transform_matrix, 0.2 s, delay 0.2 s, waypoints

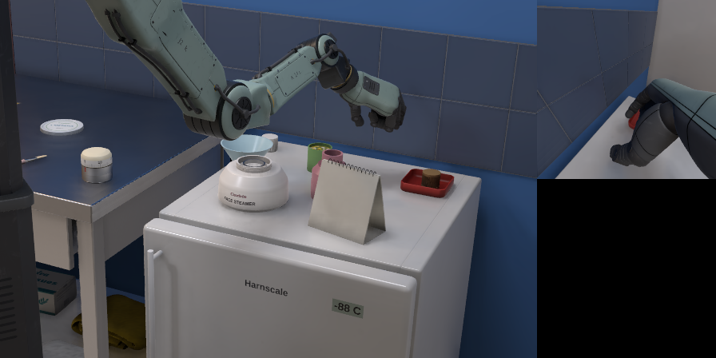R 807 336 131, 36 43 -83, 78 -63 1, 39, tips 20 16 149, 20 95 150, 8 53 89, -13 49 79. Base. Camera -297 -1174 731, 45 81 -37, 88 -47 3
matrix: 0.515 0.777 0.362 0.807 0.645 -0.630 0.433 0.336 0.565 0.010 -0.825 0.131; gripper: 0.039; thumb: 0.020 0.016 0.149; index: 0.020 0.095 0.150; middle: 0.008 0.053 0.089; ring: -0.013 0.049 0.079
base: 0.000 0.000 0.000

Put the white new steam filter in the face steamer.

matrix: 0.410 0.869 0.276 0.758 0.734 -0.494 0.466 0.419 0.542 0.011 -0.840 0.116; index: 0.019 0.095 0.150
base: 0.000 0.000 0.001
